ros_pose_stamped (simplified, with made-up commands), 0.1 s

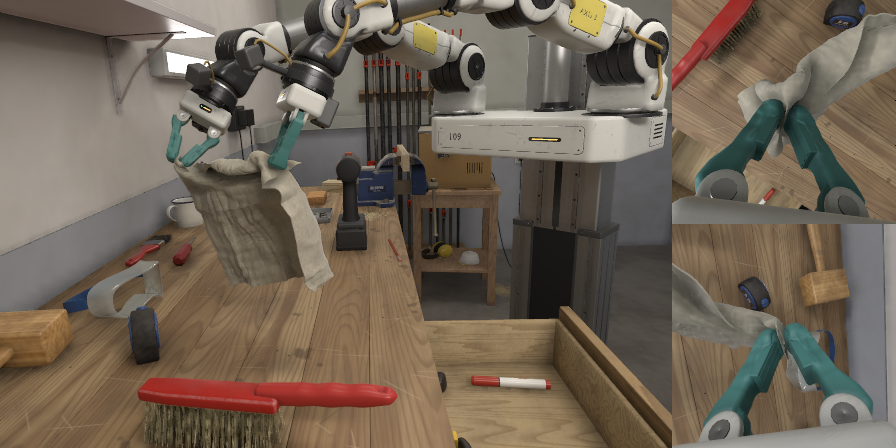R 758 -171 1162, 63 1 -77, 67 -50 54, 2. L 701 -3 1163, 45 -12 -88, -40 -91 -8, 2. Camera 1056 519 1238, -63 -73 -25, -75 66 -5
right_pose: {position: {x: 0.7584, y: -0.1712, z: 1.1622}, orientation: {x: 0.815, y: 0.471, z: 0.294, w: 0.164}}
right_gripper: {position: 0.0017}
left_pose: {position: {x: 0.7006, y: -0.0029, z: 1.1631}, orientation: {x: 0.948, y: -0.210, z: 0.241, w: 0.012}}
left_gripper: {position: 0.0019}

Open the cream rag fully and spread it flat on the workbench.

right_pose: {position: {x: 0.7584, y: -0.1712, z: 1.1623}, orientation: {x: 0.815, y: 0.471, z: 0.294, w: 0.164}}
right_gripper: {position: 0.0016}
left_pose: {position: {x: 0.7007, y: -0.0028, z: 1.1629}, orientation: {x: 0.948, y: -0.210, z: 0.241, w: 0.012}}
left_gripper: {position: 0.0000}
